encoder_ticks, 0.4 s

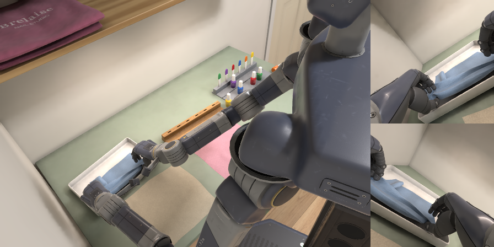R joints -9 39 -66 56 -24 -62 94, 582 63 31, 35 3 -94, 92 -17 34, 21, tips 15 29 125, 21 65 125, 4 65 125, -12 65 122, -28 67 109. L joints 60 39 -84 67 49 -19 -5, 615 251 31, 32 -14 -94, -93 16 -34, 21, tips 15 -29 125, 21 -65 125, 4 -65 125, -12 -65 122, -28 -68 109. Torso joints 617. Base. Camera 25 518 895, 41 -58 -70, -86 -51 -8
1950,2486,1297,2689,1776,1339,3114,21,15,29,125,21,65,125,4,65,125,-12,65,122,-28,67,109,2727,2492,1096,2814,2610,1827,1987,21,15,-29,125,21,-65,125,4,-65,125,-12,-65,122,-28,-68,109,617,0,0,2048

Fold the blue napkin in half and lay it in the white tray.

1955,2484,1296,2698,1774,1335,3110,22,15,28,124,21,65,125,4,64,125,-13,65,122,-28,67,109,2730,2488,1099,2821,2601,1821,1992,21,15,-29,125,21,-66,125,4,-65,126,-12,-65,122,-28,-68,109,617,0,0,2048
